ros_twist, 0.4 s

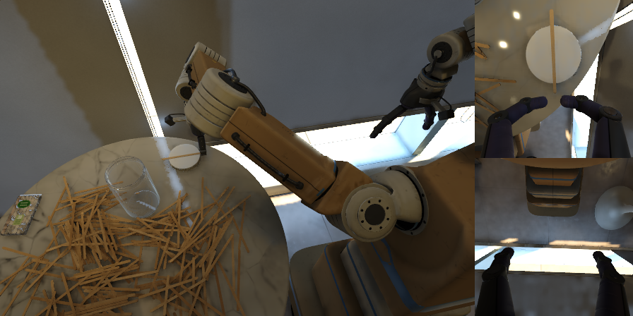R 284 13 167, 0 0 -100, 0 100 0, 126, tips 0 -74 146, 0 74 147. L 429 529 49, 0 0 -100, 100 1 0, 18, tips 0 18 130, 0 -17 130. Camera -140 518 728, 59 -10 -80, -19 -98 -1

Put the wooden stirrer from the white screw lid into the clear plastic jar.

right_twist: {linear: {x: 0.000, y: 0.000, z: 0.000}, angular: {x: 0.00, y: 0.00, z: 0.00}}
right_gripper: {position: 0.126}
right_thumb: {thumb_x: 0.000, thumb_y: 0.000, thumb_z: 0.000}
right_index: {index_x: 0.000, index_y: 0.000, index_z: 0.000}
left_twist: {linear: {x: 0.006, y: -0.001, z: -0.097}, angular: {x: 0.00, y: 0.00, z: 0.02}}
left_gripper: {position: 0.018}
left_thumb: {thumb_x: 0.000, thumb_y: 0.000, thumb_z: 0.000}
left_index: {index_x: 0.000, index_y: 0.000, index_z: 0.000}
